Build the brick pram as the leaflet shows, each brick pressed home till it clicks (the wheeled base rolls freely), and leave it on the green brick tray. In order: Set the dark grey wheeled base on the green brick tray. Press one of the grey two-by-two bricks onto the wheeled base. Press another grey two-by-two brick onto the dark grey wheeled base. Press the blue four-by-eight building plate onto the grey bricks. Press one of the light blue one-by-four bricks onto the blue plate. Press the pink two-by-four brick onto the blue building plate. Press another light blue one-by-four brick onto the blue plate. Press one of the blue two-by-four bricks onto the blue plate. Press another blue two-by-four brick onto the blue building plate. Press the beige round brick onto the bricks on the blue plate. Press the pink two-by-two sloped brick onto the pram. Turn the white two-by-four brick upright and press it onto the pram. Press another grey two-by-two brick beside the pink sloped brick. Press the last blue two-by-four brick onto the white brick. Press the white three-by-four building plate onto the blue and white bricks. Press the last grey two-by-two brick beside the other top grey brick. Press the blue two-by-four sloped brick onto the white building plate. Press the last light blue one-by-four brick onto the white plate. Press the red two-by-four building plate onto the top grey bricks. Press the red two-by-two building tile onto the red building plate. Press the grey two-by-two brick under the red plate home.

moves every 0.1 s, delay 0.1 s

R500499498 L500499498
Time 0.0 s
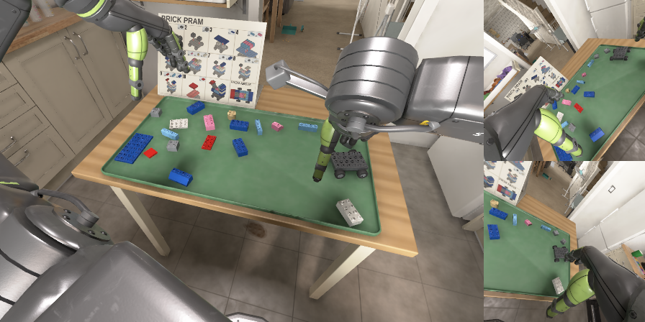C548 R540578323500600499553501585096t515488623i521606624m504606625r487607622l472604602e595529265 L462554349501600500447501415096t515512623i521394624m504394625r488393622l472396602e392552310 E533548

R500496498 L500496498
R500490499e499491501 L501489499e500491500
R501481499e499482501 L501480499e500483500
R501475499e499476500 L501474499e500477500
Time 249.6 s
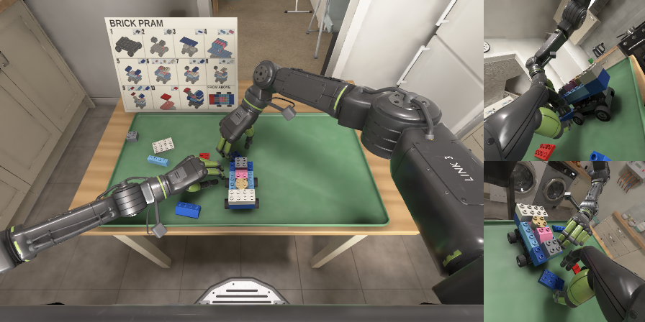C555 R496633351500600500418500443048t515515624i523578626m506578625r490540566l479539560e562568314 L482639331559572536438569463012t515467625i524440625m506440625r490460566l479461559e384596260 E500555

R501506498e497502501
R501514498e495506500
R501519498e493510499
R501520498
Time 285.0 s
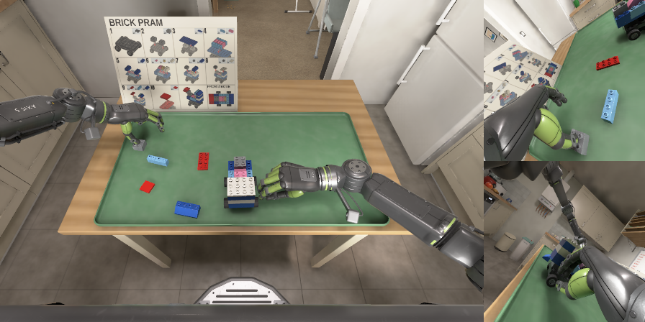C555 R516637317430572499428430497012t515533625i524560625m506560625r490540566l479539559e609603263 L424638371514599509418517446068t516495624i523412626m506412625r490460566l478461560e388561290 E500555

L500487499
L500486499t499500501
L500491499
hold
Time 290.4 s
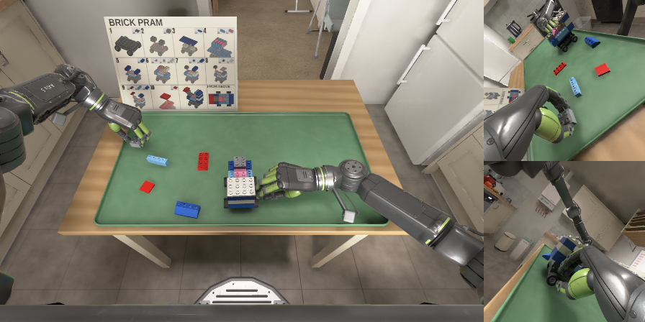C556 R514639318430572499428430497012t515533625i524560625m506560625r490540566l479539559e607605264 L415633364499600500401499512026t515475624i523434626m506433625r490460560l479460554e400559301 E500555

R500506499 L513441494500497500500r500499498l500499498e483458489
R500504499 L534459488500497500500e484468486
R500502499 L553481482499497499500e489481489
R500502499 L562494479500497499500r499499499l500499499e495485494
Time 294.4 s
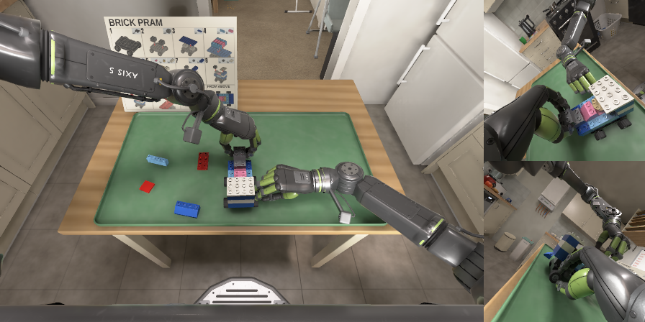C555 R513641318430571499429430497012t515533625i523560626m506560625r490540566l479539559e605606264 L497619340500600500400500493026t515475624i523434626m506433625r490458556l478458551e417532308 E500555

hold
Ri499494498
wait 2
L499500499
L498500498500499500500
Ri500494498
hold
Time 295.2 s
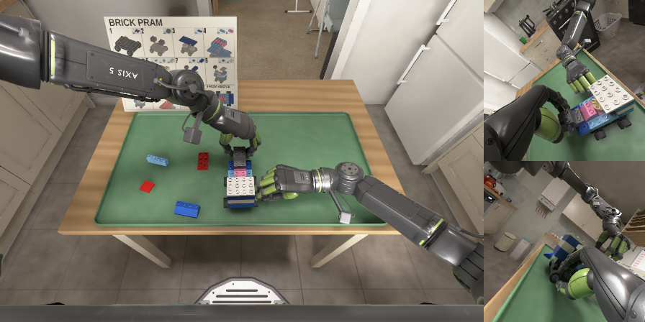C555 R513641318430571499429430497012t515533625i523560625m506560625r490540566l479539559e605606264 L497619339500600500400501492026t515474624i523434626m506433625r490458556l478458551e417532308 E500555

L500501499
L500503500
L500505500
Ri498494498 L500506499
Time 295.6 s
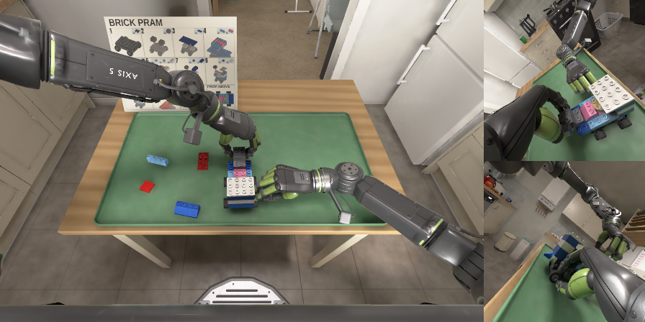C555 R513641319430571499429430497012t515533625i524560625m506560625r490540566l479539559e605606265 L497619340500600500400500492026t515475624i523434626m506433625r490458556l478458551e417532309 E500555

hold
hold
L499501499
L499499499
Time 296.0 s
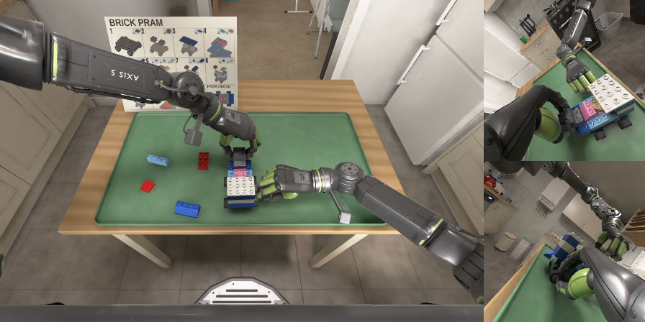C555 R513641319430571499429430497012t515533625i523560625m506560625r490540566l479539559e605606265 L497620340501600500400501492026t515475624i523434625m506434625r490458556l478458551e417532309 E500555

hold
hold
hold
Lt502487497i500507498m500506498
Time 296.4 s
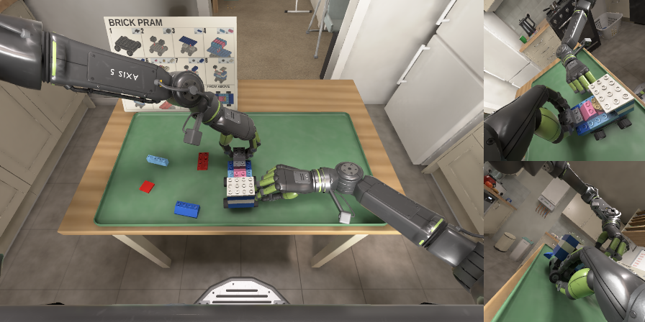C555 R513641318430571499429430497012t515533625i523560625m506560625r490540566l479539559e605606264 L497620339500600500400500492026t515475624i523434626m506433625r490458556l478458551e417532308 E500555

L500499499t500501500i500501500m500501500
Lt500502500i500498500m500498500
Lt500504500i499496500m500496500
Lt500509500i500488500m500489500r500501502l500501501
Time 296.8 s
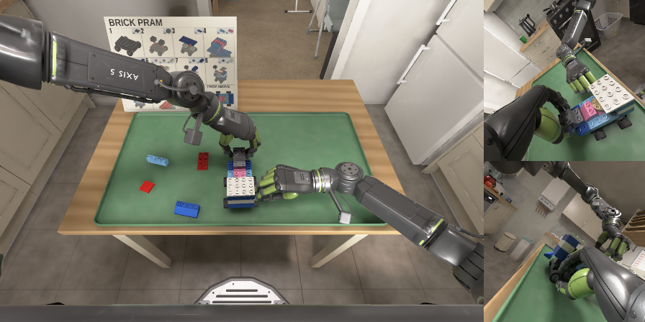C555 R513641318430571499429430497012t515533625i523561625m506560625r490540566l479539559e605606264 L497620339500600500400500492030t515478625i523433626m506432625r490458556l478458551e417532308 E500555

Lt500522500i500477500m500479500r500503503l501503503
Lt500522500i500477500m500477500r500501506l500501504
Lt500514499l501502504
Ri500494499 Li500494499r500501503l501501506
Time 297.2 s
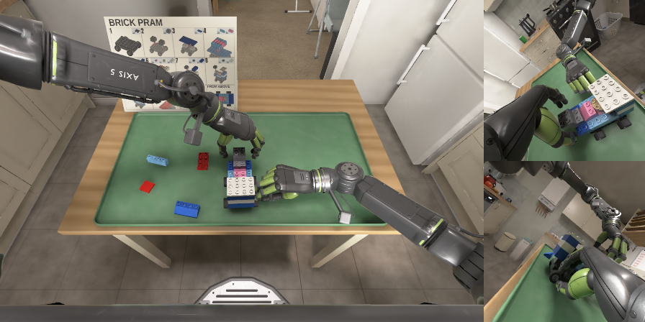C555 R513641318430571499429430497012t515533625i523560625m506560625r490540566l479539559e605606264 L497620339500600500400500492074t515498625i523409626m506409626r490460561l478460554e417532308 E500555

Lr500500502
R501501499 L499495499r500500502l500500503
R501498499 L499489499r500500502
R503495499 L492483494500501500500r500500502
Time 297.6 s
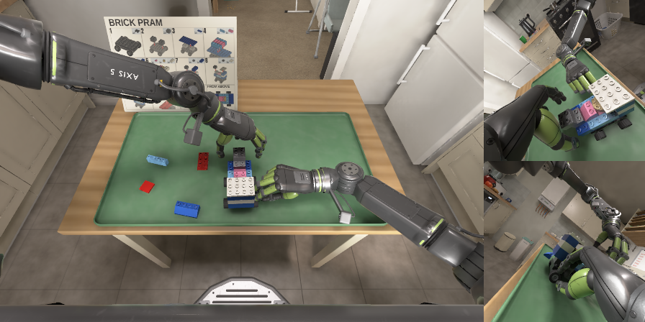C555 R513641318430571499429430498012t515533625i524560626m506560625r490540566l479539559e606606264 L497618339500600500400500492079t515500624i523406625m506406625r490460564l479461559e417531308 E500555

R506492499 L481481484500503500500r500500502
R506490499i499499499 L468485474500505500500
R503488499i500504501 L456493466500507500500
R499488508i500505501 L450498462500508500500
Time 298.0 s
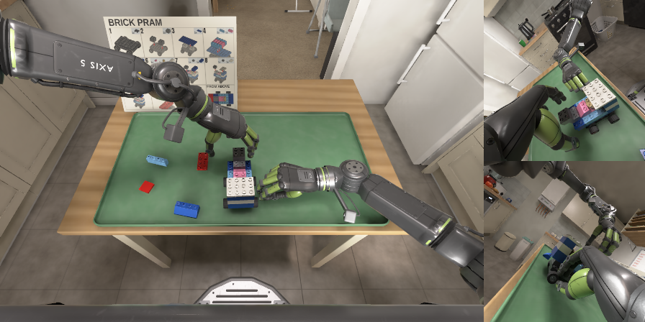C555 R515638318430572499428430498010t515533625i523555624m506560625r490540566l479539559e608604264 L487612331500600500400500497079t515500624i523406625m506405625r490460566l479461559e403527299 E500555

R497490522 L450499461500509500500e449517465
R497494532500499500500 L454507464500510501500e451533465
R498498535 L459520470500509501500e461537469
R499501528500499500500 L471532479499508501500e480530484
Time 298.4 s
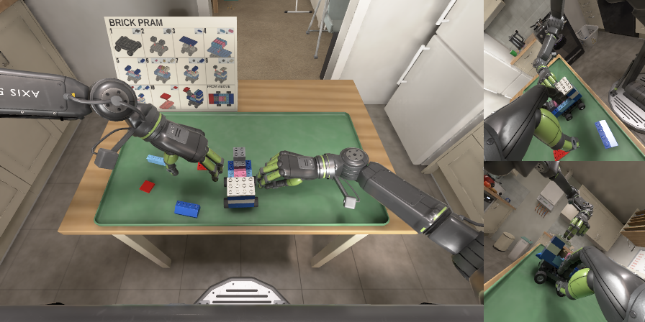C555 R515635329430572498429430497012t515533625i523560625m506560625r490540566l479539559e602604273 L467614316500600501401500511079t515500624i523406625m506405625r490460566l479461559e383537285 E500555

R500504516 L487541489499507501500
R501506506 L498539497500504501500
L502527499500502500500e504522507
Re501498502 L501514499e500516502
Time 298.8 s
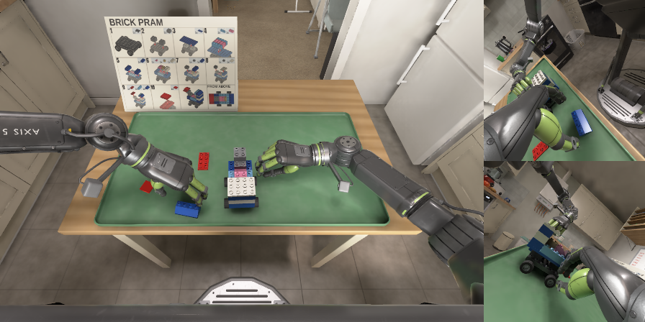C555 R515637335430571497429430497012t515533625i523560625m506560625r490540566l479539559e599605276 L462630312499600500402499519079t515500624i523406625m506405625r490460566l479461559e383547286 E500555

Le501508501
L500499499
hold
hold
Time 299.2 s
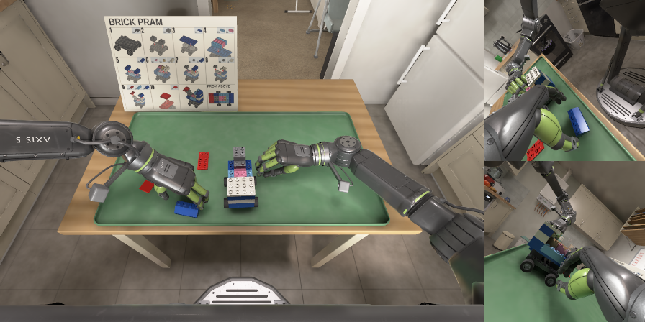C555 R515636335430572498428430496012t515533625i523560625m506560625r490540566l479539559e600604277 L462633312500600500402500519079t515500624i523406625m506405625r490460566l479461559e383548286 E500555

hold
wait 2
L500507499
L500516499
L501522499
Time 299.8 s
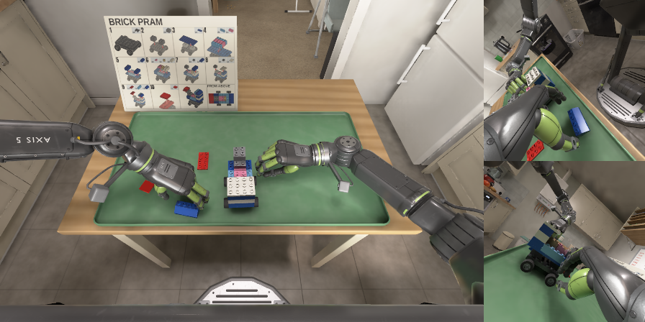C555 R515636335430572498429430496012t515533625i523560625m506560625r490540566l479539559e599604277 L462635312500600500402500519079t515500624i523406625m506405625r490460566l479461559e383550287 E500555

L501523500
L500517499
L500510499
hold
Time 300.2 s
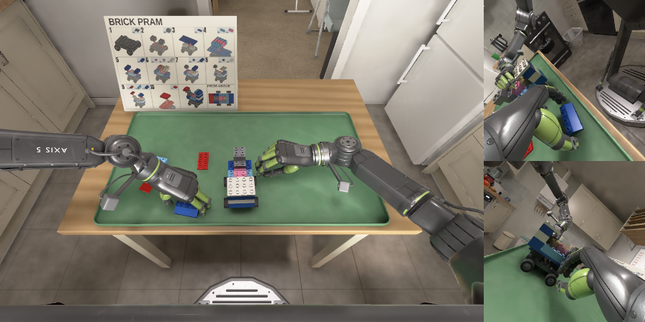C555 R515636335430572498428430497012t515533625i523560625m506560625r490540566l479539559e599604276 L462643312500600500402500519079t515500624i523406625m506405625r490460566l479461559e385554288 E500555

hold
hold
hold
Lt500493501i501506501m500505500
hold
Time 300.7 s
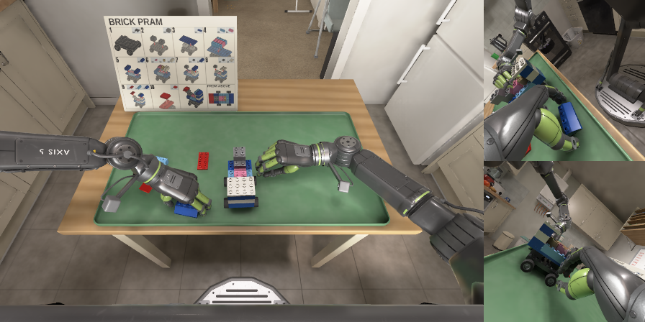C555 R515636335430572498429430496012t515533625i523560625m506560625r490540566l479539559e599604276 L462644312500600500402500519077t515499624i523407625m506406625r490460566l479461559e385554288 E500555

Li500505500m500505500
Lt500496500i500503500m500505500
Li500503500m500505500
Lt500498500i500504500m500505500
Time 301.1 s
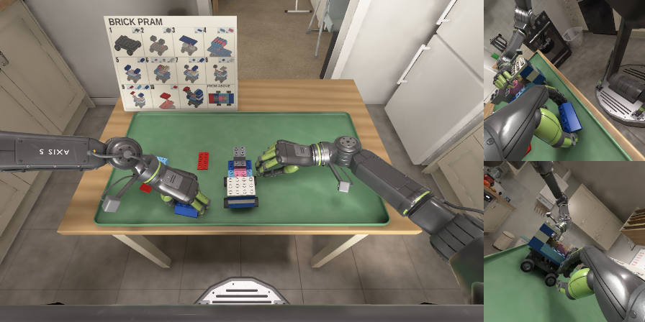C555 R515636335430572498429430496012t515533625i523560625m506560625r490540566l479539559e599604276 L462644312500600500402500519064t515492625i524413626m506413625r490460566l479461559e385554288 E500555

Lt500497500m500505500
Lt500501500i500504500m500505500
Li500504500m500500499
Lt500501500i500504500m500499500
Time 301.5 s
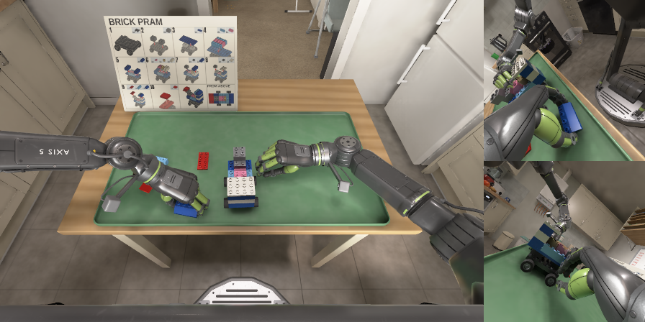C555 R515636335430572498429430496012t515533625i523560625m506560625r490540566l479539559e599604276 L462644312500600500402500519062t515494625i524417626m506417625r490460566l479461559e385554288 E500555

Lt500495500i500501500m500503500
Lt501481498i499507499m500510498r500499498l500500498
Lt502468495i499514498m500516496r500500497l501500497
Lt503465494i499517498m500517496r500500497
L500498499t502464493i499519497m499519496r500500497l501499497
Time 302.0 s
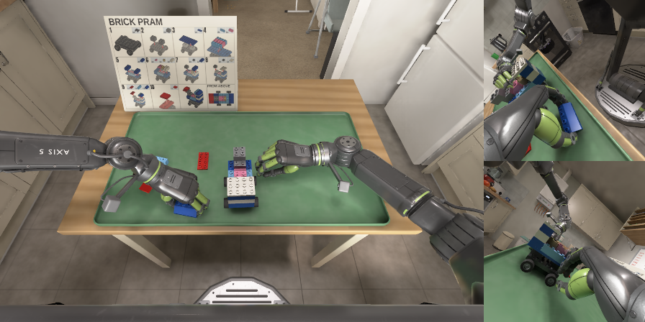C555 R515636335430572498429430496012t515533625i523560625m506560625r490540566l479539559e599604276 L462644312500600500402500519058t515491624i524418625m507418625r490460563l479461557e385554288 E500555

R497502499 L500492499i498519497r500500497
R494505498 L500482499r500500497l500500498
R494506498 L500466499500499500500r500500497l500500498
R496506498 L501452499500497500500
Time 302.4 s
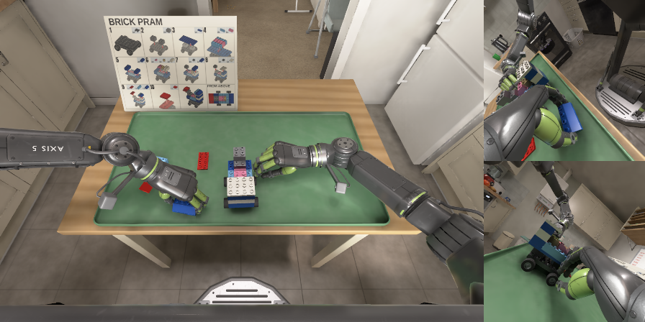C555 R513638335430572498429430497012t515533625i523560625m506560625r490540566l479539559e598605276 L462636312500600500402500518057t515491625i523419625m506419625r490460560l479460554e383550286 E500555

R498506499 L502442498500495500500r500499497l500499498
R500506499 L505439498500494501500
R501505499 L520447499500492501500
R501504499 L537461500500491500500r499499499l500499499
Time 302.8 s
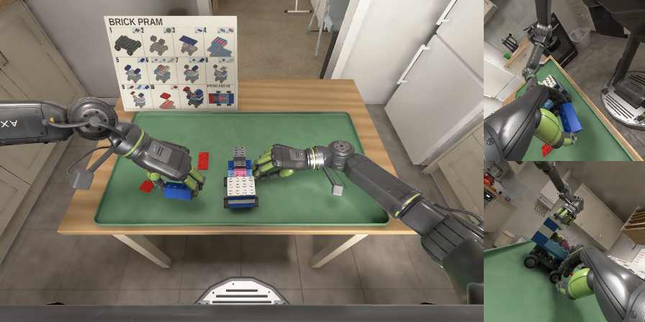C555 R513641335430571498429430496012t515533625i523561625m506560625r490540566l479539559e597606277 L466612312499600501400499509057t515491625i523419625m506419625r490459557l479459552e381539282 E500555

L553479501500492500500e535471533
R500503500i500499500 L561493502500493500500e551471542
Ri500498500 L560501501499493500500r500499499
L552504500500494499500
